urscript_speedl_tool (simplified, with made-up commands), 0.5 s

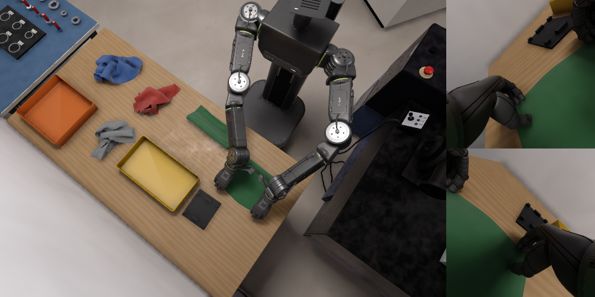R 9 1263 208, -1 100 -1, -62 -1 -78, 27, tips 13 20 104, 18 60 105, 3 59 105, -11 60 102, -23 61 92. L 146 1263 99, -1 100 -2, 62 2 78, 27, tips 12 -19 104, 18 -60 105, 3 -59 105, -10 -60 102, -23 -62 91. Base. Camera 2095, 0 96 28, 100 0 0

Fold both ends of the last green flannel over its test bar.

right: speedl(in_tool([-0.001, -0.019, 0.000, 0.00, 0.00, 0.00]), a=5)
right: rq_move(215)
right: set_thumb([-0.001, 0.012, -0.001])
right: set_index([0.000, -0.012, 0.000])
right: set_middle([0.000, -0.016, 0.000])
right: set_ring([0.000, -0.013, 0.000])
right: set_little([0.000, -0.018, 0.000])
left: speedl(in_tool([0.001, 0.016, 0.000, 0.00, 0.00, 0.00]), a=5)
left: rq_move(217)
left: set_thumb([0.000, -0.008, 0.000])
left: set_index([0.000, 0.015, 0.000])
left: set_middle([0.000, 0.015, 0.000])
left: set_ring([0.000, 0.014, 0.000])
left: set_little([0.000, 0.016, 0.000])
set_base([0.000, 0.000, 0.000])
